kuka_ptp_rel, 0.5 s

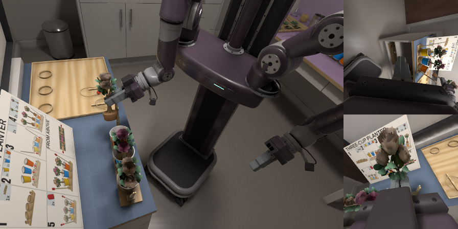R joints -23 5 77 96 49 -63 11, 439 -192 230, 80 -39 -45, -51 -84 -19, 7. L joints 78 33 38 124 91 44 49, 246 327 180, 64 -31 -70, 45 -59 67, 0. Torso joints 774. Base. Camera 729 242 762, -58 -34 -75, -64 76 15

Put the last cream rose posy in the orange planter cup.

R: PTP_REL {A1 -9.38, A2 12.14, A3 1.11, A4 -10.92, A5 8.12, A6 -1.34, A7 3.81}
R: GRIP(6.8)
L: PTP_REL {A1 0.00, A2 -0.06, A3 0.06, A4 0.05, A5 0.08, A6 0.00, A7 -0.10}
